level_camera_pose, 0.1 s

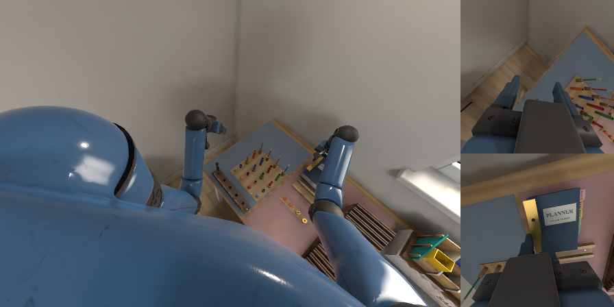R 451 695 376, 2 100 4, 60 2 -80, 19. L -66 590 495, 24 83 51, 95 -9 -31, 70. Base. Camera 1555, 0 86 52, 100 0 0
R613674344502600504560502420019 L484648374524583551595491469070 B500500500

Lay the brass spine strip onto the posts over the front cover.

R613676344500600500560500420010 L483647374
